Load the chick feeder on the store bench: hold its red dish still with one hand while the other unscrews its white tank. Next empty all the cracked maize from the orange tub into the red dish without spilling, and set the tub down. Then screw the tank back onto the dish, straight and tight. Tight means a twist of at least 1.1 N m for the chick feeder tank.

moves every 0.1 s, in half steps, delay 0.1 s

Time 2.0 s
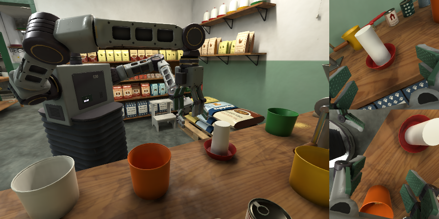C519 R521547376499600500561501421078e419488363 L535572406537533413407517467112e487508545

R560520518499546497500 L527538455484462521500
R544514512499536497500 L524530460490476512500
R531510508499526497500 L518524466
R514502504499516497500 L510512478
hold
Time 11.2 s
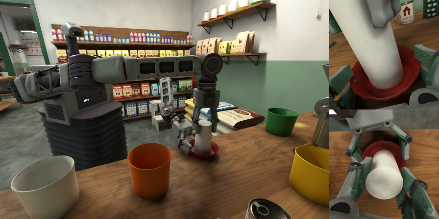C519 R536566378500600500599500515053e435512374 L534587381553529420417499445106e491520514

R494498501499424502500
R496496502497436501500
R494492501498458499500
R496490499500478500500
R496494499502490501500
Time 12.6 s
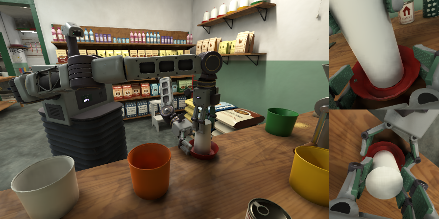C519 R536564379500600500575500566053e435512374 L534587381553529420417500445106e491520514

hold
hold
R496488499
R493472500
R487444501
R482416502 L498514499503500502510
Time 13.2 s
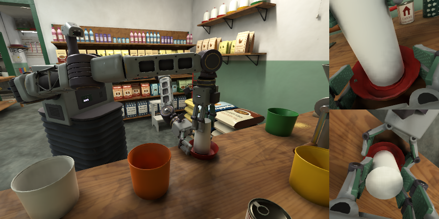C519 R535562379500600500575500566053e435511374 L534587381553529420417500445106e491520514

R474396500 L498506499
R468388498498500499500 L498494499
R458398487499500497500 L495486504
R448418478498500496500 L492484509
R440434468497500493500 L488490514
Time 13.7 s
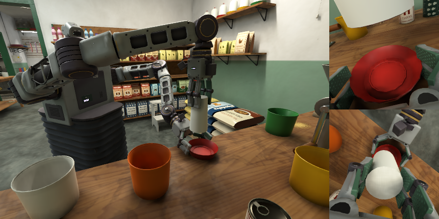C519 R528535377502600499575499566053e427497367 L534586381552531421417500445112e491518514

R433444460497500493500 L478488526
R425446453497500493500 L468482546
R419448449496500492500 L449476555
R414442446494500491500 L424474550500504500500
R410442441495500489500 L404476518500508500500
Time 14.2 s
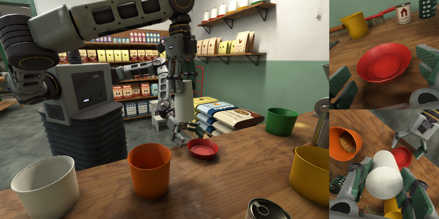C519 R512523367508600496574497567053e411491351 L527583389552531421417500445112e491514522

R408442440495500489500e413486447 L397486471500510500500e495486468
R409442438494500491500 L396494432500510500500e496494430
R410442436496500492500 L400498420500512500500e493500416
R418446443496502492500 L404496420500512500500
R427454454496502492500 L404496425500512500500
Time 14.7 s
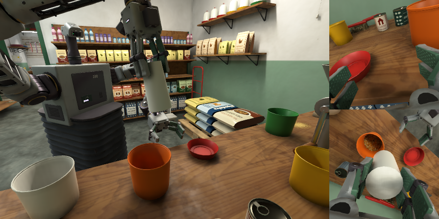C519 R488508351518598491574492567053e386488336 L502580381546531417412500452112e489510515

R444462468496500495500 L409494431498510499500
R463474480498500496500 L421494441498510499500
R482484491 L442496457500508500500
R494492498 L461496472500506500500
L478496486
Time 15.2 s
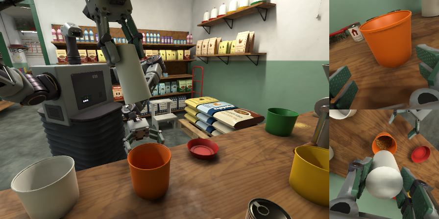C519 R476500342523597489574490567053e375489331 L480579364538531413408500460112e485511497

L491496496
hold
R496496502
hold
hold
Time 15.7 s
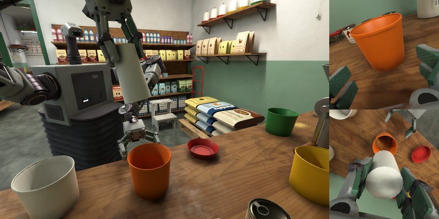C519 R476500342523597488574490567053e375489331 L478579361537531412408500461112e485511495

hold
R501496506 L499496504
R502494508
L499496504
hold
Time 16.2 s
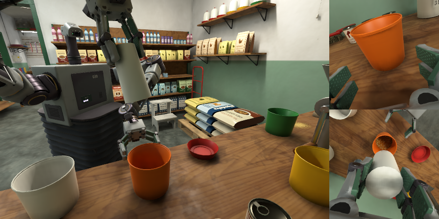C519 R476500343523597489574490567053e375489331 L478579362537531412408500461112e485511495

hold
L504502491
L508508477e494510477
L514516454e487520458
L520522437e484532449
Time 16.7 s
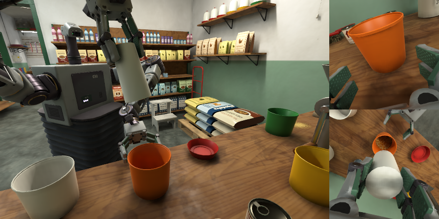C519 R476500343523597488574490567053e375489331 L479581358537531412408500461112e484512493

L523522436e482536447
L521514447
L515506462
L511502476
L507496486
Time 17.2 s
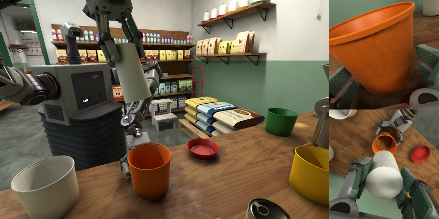C519 R476500343523597489574490567053e375489331 L484586343537531412408500461112e480519481

L504496491
L501498496
hold
hold
L499496504500500500495
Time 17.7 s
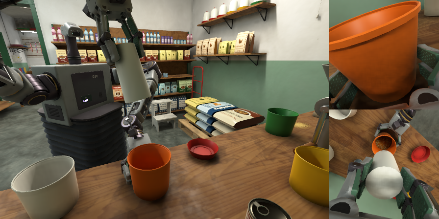C519 R476500343523597489574490567053e375489331 L485586341537531412408500461112e479520479

hold
hold
hold
hold
hold
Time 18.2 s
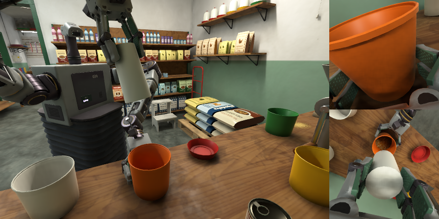C519 R476500343523597489574490567053e375489331 L485586341537531412408500461109e479520480

L499482502499500502500
L499466504496500507500
L500442514488500526500
L501428527479500546500e531498561
L516434544475500560500e540516584
L528450556472502565500e543546598
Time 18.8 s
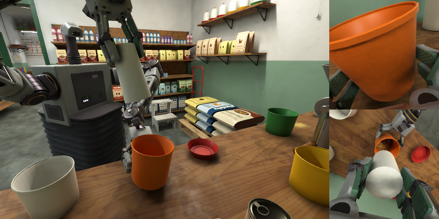C519 R476500343523597489574490567053e375489331 L486576344532530410410481462109e483518487

L541466565469500568500e541580606
L548476570469500568500e530600611
L554482571471500570500e516612606
L555490570470502571500e501618597
L555492565467500572500e489614579
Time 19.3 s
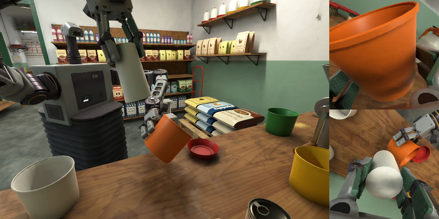C519 R476500343523597489574490567053e375489331 L496567360516521404440424474109e491536515

L555494555466500573500
L548492544468500570500
L540490531472500561500
L529488521478500548500
L522488514484500535500
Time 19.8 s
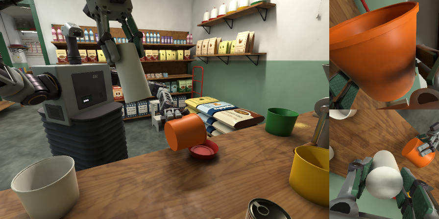C519 R476500343523597489574490567053e375489331 L510565373508501400497400499109e487560529

L515488510488500526500
L510488507490498522500
L510488507491498518500
L510486507492500516500
L512486508491500518500
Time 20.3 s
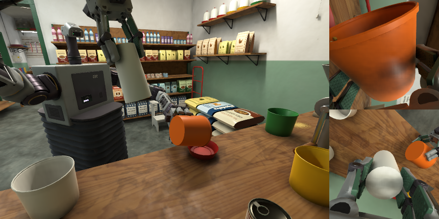C519 R476500343523597489574490567053e375489331 L514563375509493401523403509109e484566530

L512486508491500518500
L511490509492500519500
L512486508493500517500
L512488508492500516500
L512490508491500518500
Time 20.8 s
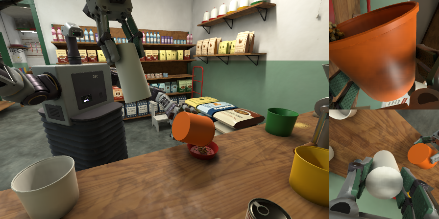C519 R476500343523597489574490567053e375489331 L518561376511487401538409516109e484568530

L513492509492498519500
L513490509492498519500
L509492508493500514500
L506494506495500508500
L502496504497500505500
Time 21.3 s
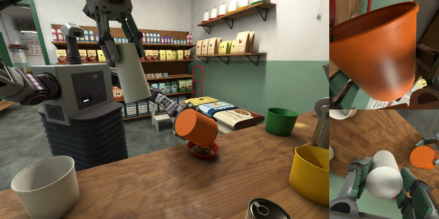C519 R476500343523597489574490567053e375489331 L521559378513482402552418522109e482571530

L501496503
hold
hold
hold
hold
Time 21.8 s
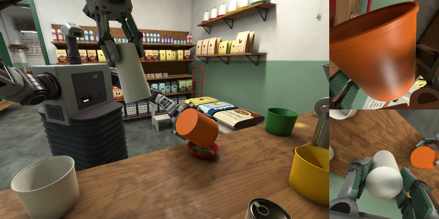C519 R476500343523597489574490567053e375489331 L522559378514481403554419523109e482572530

hold
L488500500505500489500
L478502493511500476500
L464506486519500457500
L451512480525500440500
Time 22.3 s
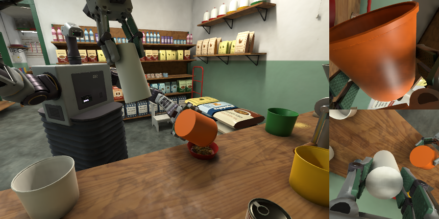C519 R476500343523597489574490567053e375489331 L520559377512484402547414520109e482570530

L443516474531502427500
L440518470533502421500
L444516468533500421500
L445514464533500424500
L446508455532500425500e521404442
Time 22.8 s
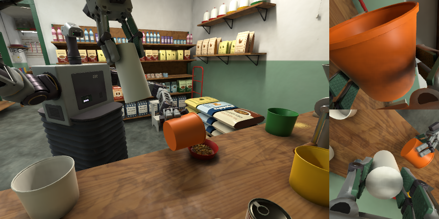C519 R476500343523597488574490567053e375489331 L506565369509504400485401494109e488557527

L443508445532500425500e512412424
L441512437532500425500e502410403
L441514433533500424500e490400391
L450522434532500425500
L460528440532500430500
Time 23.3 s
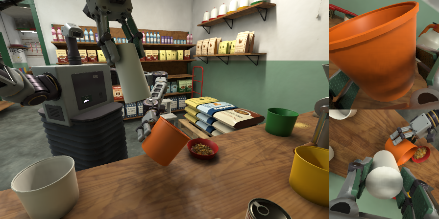C519 R476500343523597489574490567053e375489331 L491569354519524405427439470109e490533506

L473544454530500433500
L486550467525500440500
L495554482520500455500
L497544493511498476500
L499528502
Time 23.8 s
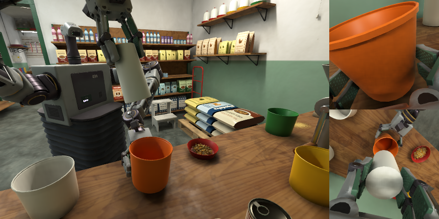C519 R476500343523597489574490567053e375489331 L485581341535530411408496462109e481520483

L498514503501500498500
L501504503500500500503
hold
hold
hold
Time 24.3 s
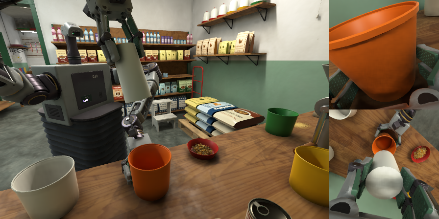C519 R476500343523597488574490567053e375489331 L486586341537531412408500461112e480522481

hold
L498496503
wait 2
R511506512499500502500 L494494513
R530516524501500503500 L489490528
R557532545503500507500 L481484547
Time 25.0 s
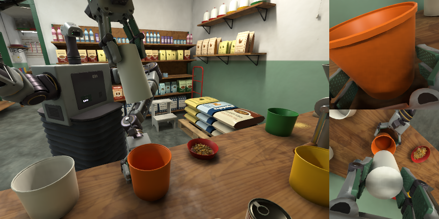C519 R477501344522597489574491567053e376489331 L484586342537531412408500461112e480522481

R579544559505500511500 L478478567
R590552567505500511500 L488476590500498500500
R594556569505500511500e596502554 L507476605500496500500
R594556569506498509500e598504562 L543482602500492500500
R594556569506498509500 L575488593500490500500
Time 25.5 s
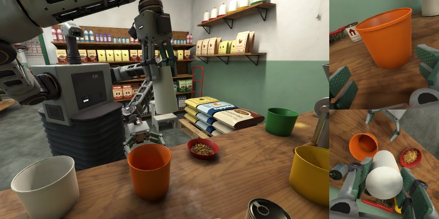C519 R499514359512599493575495566053e396488341 L483581363539531413409500459112e486516496

R590554567506500509500 L593494580500490500500e516492578
R585554563505500511500 L593496573500490500500e512496573
R575552554504500508500 L583496567500490500500e507496562
R566554546504500505500 L575496561500490500500
R557556537502500504500 L570496558500492500500
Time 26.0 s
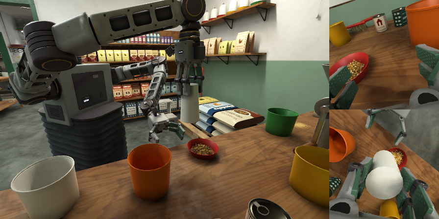C519 R522529374503600499575499566053e421493361 L506580383546531417413500451112e490513517

R551572529501500503500 L571494556500492500500
R546592518501500503500 L569496555500492500500
R533592508 L554496542500492500500
R520578499 L535496528
R508552496 L514496512
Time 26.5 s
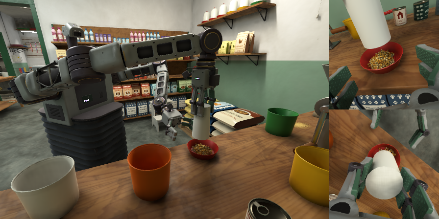C519 R535550380499600500575500567053e434506377 L523580396552531420416499445112e490514530

R501532496
R497514498
R496504499 L497496501
hold
hold
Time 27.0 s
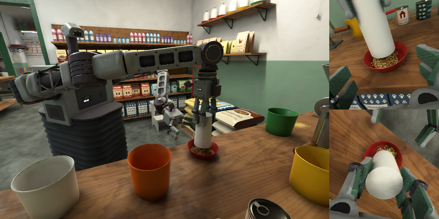C519 R536557379500600500575500567053e435510376 L524580397552531420416499445112e490514532

hold
hold
R491496499 L497496498
R489496498 L495496497
R491498496
L497496498
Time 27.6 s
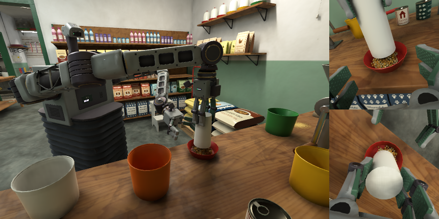C519 R536557379500600500575500566053e435510376 L524580397552531420416499445112e490514531

hold
hold
L503502492
R494496501 L509508479
L520518463
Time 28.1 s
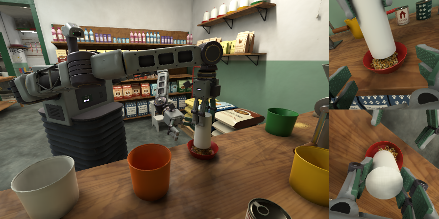C519 R536557379500600500575500566053e435510375 L525580395552531420416499445112e490514531

L529522449
L530520448
L526512453
L521504464
L515500474
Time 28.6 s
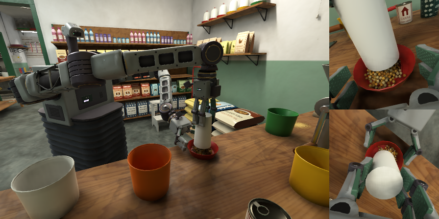C519 R536557379500600500575500567053e435510375 L532585383552531420416499445112e491520519

L511498483
L505502489
L502510494
L498518499
L499512502
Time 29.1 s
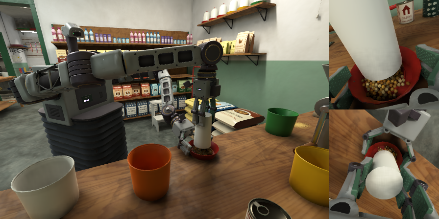C519 R536557379500600500575500566053e435510375 L535587379552531420416500445112e491522514

R494498501 L498512503500500500490
L497512501502500501490
L497512501502500501490
L497514501503500502490
L497514501503500502490
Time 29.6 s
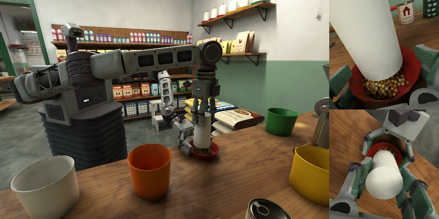C519 R535557379500600500575500567053e435510375 L535587379553529420417500445108e491523514

L498514499502500501490
hold
hold
R498504499
R501512496
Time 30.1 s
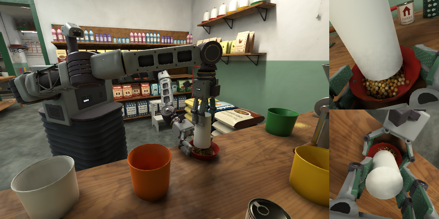C519 R535557379500600500575500566053e435510375 L535587379553529420417500445107e491524514

R502522494
R503528492
R502526494
R499522497
R497518498
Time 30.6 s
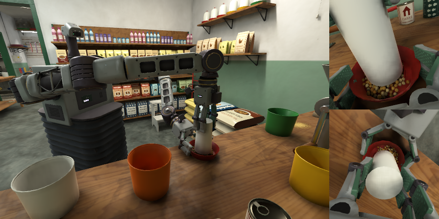C519 R537563378500600500575500566053e436513376 L535587379553529420417500445107e491524514

R496514499500502500500
R496506499500516500500
R496502499500534500500
R496502502500556500500
R496502502500574500500
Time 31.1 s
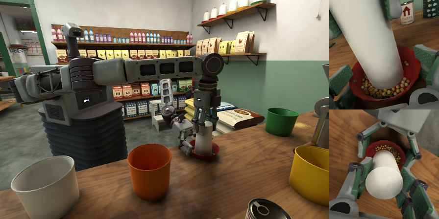C519 R537566377500600500585500553053e436514375 L535587379552529420416500445107e491524514

R496502502500584500500
R496502502500586500500
R496502502500586500500e506498513
R496502502500586500500
R496502502500586500500
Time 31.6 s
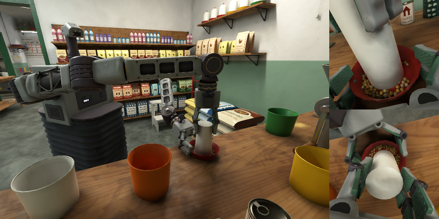C519 R537566377500600500597500474053e435513375 L535587379552529420416500445107e491524514

R496502502500580500500
R496502502502572501500
R496502502502562501500
R496502502501550498500
R496502502501536498500
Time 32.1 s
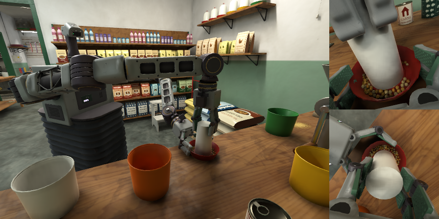C519 R537566377500600499568499427053e435512375 L535587379551529419415500447107e491524515

R496502502502524501500
R498502503502518501500
R498502503501516498500 L499512502
R496502502501514498500
R496502502503516499500
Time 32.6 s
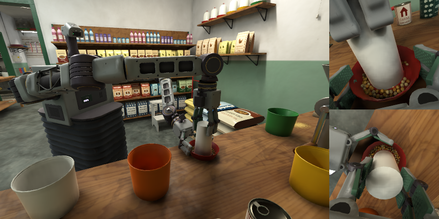C519 R536566377500600499562499421053e435512375 L535587379549529418414500448107e491524515

R497498501500498500500 L500498500500498500500
L500498500500498500500
hold
L497498501
hold
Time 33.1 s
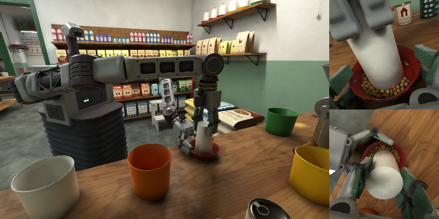C519 R537566377500600499562500422053e435512375 L535587379550529418415500448107e491524515

hold
hold
hold
hold
hold
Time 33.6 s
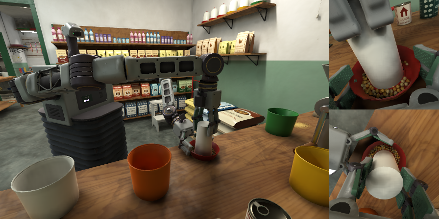C519 R537566377500600499562500422053e435512375 L535587379549529418414500448106e491524516

hold
hold
hold
hold
hold
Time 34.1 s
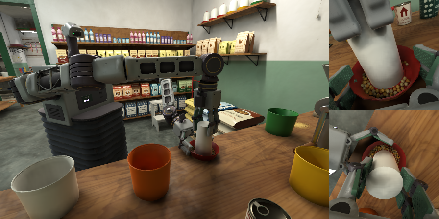C519 R537566377500600499562500422053e435512375 L535587379549529418414500448106e491524516

hold
hold
hold
hold
hold
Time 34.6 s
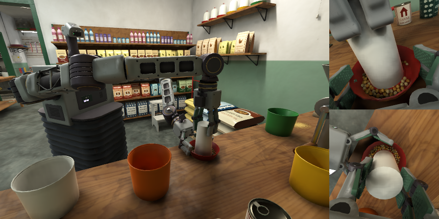C519 R537566377500600499562500422053e435512375 L535587379549529418414500448106e491524516

hold
hold
hold
hold
hold
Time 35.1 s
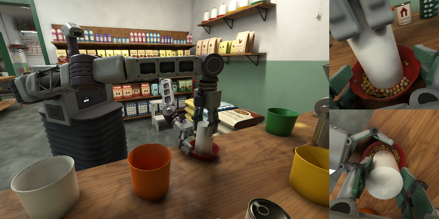C519 R537566377500600499562500422053e435512375 L535587379549529418414500448106e491524516

hold
hold
R494498501500502500527 L498500499502496501510
R494496501 L498504499503492502500
R494480501 L499504502504492501500
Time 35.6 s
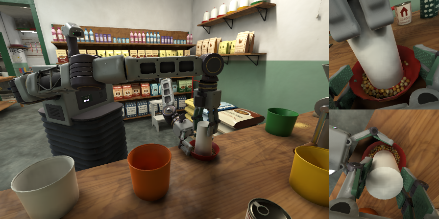C519 R537566377500600499562500422059e435512375 L535587379550530419415500447110e491524515

R493456500 L498504503503496499490
R483426503 L499502502501498498494
R470412506
R455424506 L503498499
R447448508 L507492500
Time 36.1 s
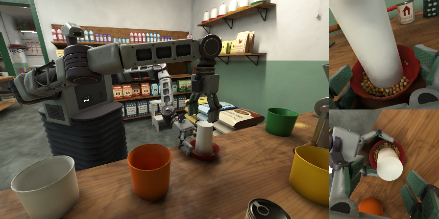C519 R533551378500600499562499421080e433506374 L535587379553530420417500445107e491523514

R442462508500500500500 L510486499
R440462508 L526482500
R433460511 L548486500500500500500
R443466510 L559492501
R461476508 L557498501
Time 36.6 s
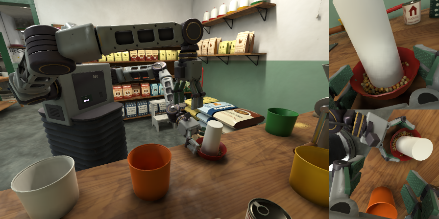C519 R518541380501600499562498421080e421496359 L543585379552531421417500445107e491522513

R478488505 L545502501
L527508503
R496498502 L511508502
L501504503
hold
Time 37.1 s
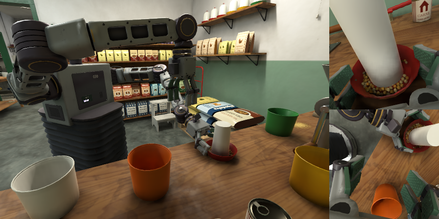C519 R514539381500600499562499421080e417494356 L551587379552531421417500445106e491526512

hold
hold
hold
hold
R502498501
